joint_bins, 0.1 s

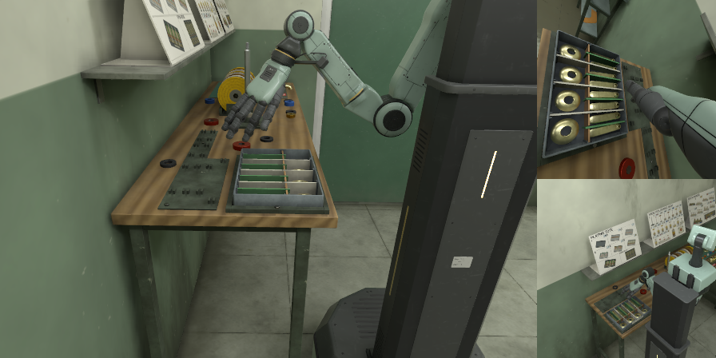R joints -86 14 122 10 -111 -50, 93 472 119, 35 2 -94, -69 68 -24, 23, tips 69 124 89, 29 149 137, 6 183 122, -23 173 117. Torso joints 672. Base. Camera -880 478 407, 90 -1 -43, 0 -100 2

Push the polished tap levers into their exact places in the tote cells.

128 128 128 128 128 128 40 128 128 128 127 126 129 128 128 128 128 128 128 128 128 128 128
